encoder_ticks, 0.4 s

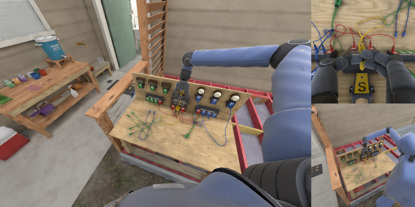R joints 99 52 -111 102 -74 -1 83, 763 -385 270, 5 -2 -100, 56 83 1, 0, tips 0 -14 158, 15 3 160, -15 13 161. Torso joints 913. Camera 137 -26 910, 68 -15 -72, -21 -98 0
3170,2642,785,3208,1206,2037,2998,0,0,-14,158,15,3,160,-15,13,161,913

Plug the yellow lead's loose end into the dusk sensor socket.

3186,2635,759,3198,1222,2048,2993,0,0,-2,151,15,-6,154,-15,1,154,913
